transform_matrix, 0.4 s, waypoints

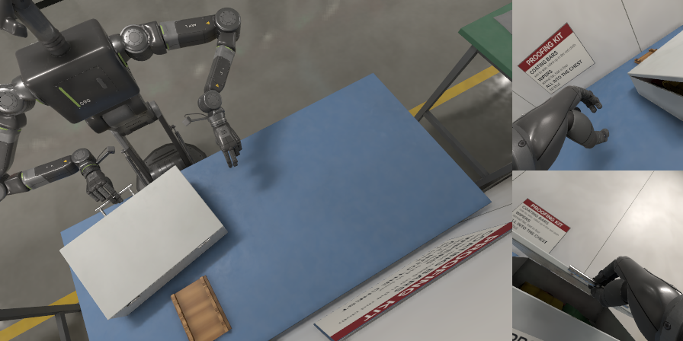R 406 -111 1039, 84 15 -52, 51 10 85, 0, tips 17 44 123, 26 50 126, 5 41 120, -10 43 56, -22 41 51. L 470 315 1037, 34 -9 -94, -94 0 -34, 42, tips 15 -18 124, 24 -76 125, 6 -75 125, -10 -40 66, -21 -39 60. Base. Camera 943 236 2019, -36 14 -92, 49 87 -6
right matrix: -0.181 0.514 0.838 0.406 0.983 0.096 0.154 -0.111 -0.001 0.852 -0.523 1.039; gripper: 0.000; thumb: 0.017 0.044 0.123; index: 0.026 0.050 0.126; middle: 0.005 0.041 0.120; ring: -0.010 0.043 0.056; little: -0.022 0.041 0.051
left matrix: -0.027 -0.941 0.337 0.470 -0.996 -0.003 -0.089 0.315 0.085 -0.338 -0.937 1.037; gripper: 0.042; thumb: 0.015 -0.018 0.124; index: 0.024 -0.076 0.125; middle: 0.006 -0.075 0.125; ring: -0.010 -0.040 0.066; little: -0.021 -0.039 0.060
base: 0.000 0.000 0.000

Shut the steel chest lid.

right matrix: -0.185 0.519 0.835 0.395 0.983 0.104 0.153 -0.110 -0.008 0.849 -0.529 0.999; thumb: 0.017 0.073 0.107; index: 0.018 0.031 0.116; middle: 0.005 0.036 0.116; ring: -0.010 0.043 0.055; little: -0.021 0.041 0.051
left matrix: -0.024 -0.941 0.339 0.470 -0.996 -0.007 -0.090 0.314 0.087 -0.339 -0.937 1.038; thumb: 0.015 -0.019 0.124; middle: 0.006 -0.076 0.125; little: -0.022 -0.039 0.060
